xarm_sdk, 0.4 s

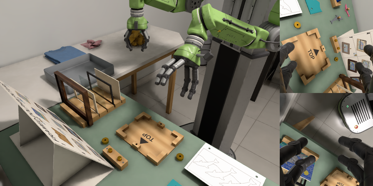R 383 -161 228, 0 1 -100, -88 47 0, 51, tips 18 -39 147, 18 28 147, -18 28 147, -18 -28 147. L 413 242 239, 56 33 -76, 81 -3 58, 117, tips 18 71 146, 18 -63 149, -18 -63 149, -18 63 149. Base. Camera 741 702 610, -32 -75 -58, -92 39 0
right.set_servo_cartesian([383.2, -161.1, 227.9, 180.0, 0.4, -118.3])
right.set_gripper_position(344)
right.move_thumb(18.4, -38.6, 146.8)
right.move_index(18.4, 28.3, 146.9)
right.move_middle(-18.4, 28.3, 146.9)
right.move_ring(-18.4, -28.3, 146.9)
left.set_servo_cartesian([413.1, 241.8, 239.2, 142.5, -16.7, 100.2])
left.set_gripper_position(792)
left.move_thumb(18.4, 70.7, 146.2)
left.move_index(18.4, -62.8, 148.7)
left.move_middle(-18.4, -62.8, 148.7)
left.move_ring(-18.4, 62.8, 148.7)
base.move(0.0, 0.0, 0.0)

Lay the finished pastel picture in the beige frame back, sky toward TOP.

right.set_servo_cartesian([384.7, -187.6, 209.2, 180.2, 0.1, -95.8])
right.set_gripper_position(185)
right.move_thumb(18.4, -27.5, 145.8)
right.move_index(18.4, 15.8, 144.9)
right.move_middle(-18.4, 15.8, 144.9)
right.move_ring(-18.4, -15.8, 144.9)
left.set_servo_cartesian([413.1, 241.9, 239.2, 142.5, -16.7, 100.2])
left.set_gripper_position(850)
left.move_thumb(18.4, 80.7, 142.2)
left.move_index(18.4, -80.8, 142.6)
left.move_middle(-18.4, -80.8, 142.6)
left.move_ring(-18.4, 80.8, 142.7)
